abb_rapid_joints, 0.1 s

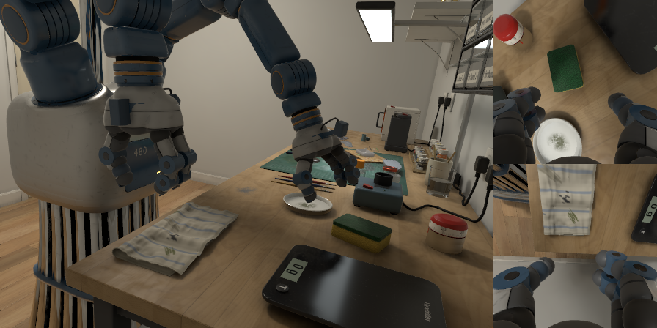R joints 5 33 -22 107 -9 29 -18, 453 -347 151, 9 0 -100, 99 4 9, 50, tips 0 -38 116, 15 36 117, -15 35 117. L joints -24 72 -12 69 -32 20 104, 654 -54 99, 46 -11 -88, -49 -86 -16, 84, tips 0 54 116, 15 -52 117, -15 -52 117. Torso joints 216. Camera 739 -691 287, -37 90 -25, 91 40 8
T_ROB_R: MoveAbsJ [5.3,33.3,-21.6,107.2,-9.3,29.0,-18.1], vmax, fine, tool0;
T_ROB_R: g_MoveTo 50.4;
T_ROB_R: Set_thumb [0.0,-37.6,116.1];
T_ROB_R: Set_index [15.0,35.5,117.3];
T_ROB_R: Set_middle [-15.2,35.2,117.4];
T_ROB_L: MoveAbsJ [-24.2,72.1,-11.5,69.4,-32.1,19.9,104.2], vmax, fine, tool0;
T_ROB_L: g_MoveTo 84.0;
T_ROB_L: Set_thumb [0.0,54.3,116.0];
T_ROB_L: Set_index [15.3,-52.1,117.3];
T_ROB_L: Set_middle [-15.2,-52.5,117.5];
Set_torso [216.3];

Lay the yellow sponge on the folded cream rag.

T_ROB_R: MoveAbsJ [5.3,35.4,-21.5,101.9,-8.9,35.8,-18.0], vmax, fine, tool0;
T_ROB_R: g_MoveTo 50.6;
T_ROB_R: Set_thumb [0.0,-37.9,116.0];
T_ROB_R: Set_index [15.1,35.1,117.1];
T_ROB_R: Set_middle [-15.2,35.6,117.3];
T_ROB_L: MoveAbsJ [-20.2,75.3,-9.0,60.9,-28.4,22.8,105.1], vmax, fine, tool0;
T_ROB_L: g_MoveTo 84.6;
T_ROB_L: Set_thumb [0.0,54.0,116.1];
T_ROB_L: Set_index [15.3,-52.8,117.0];
T_ROB_L: Set_middle [-15.0,-52.2,117.2];
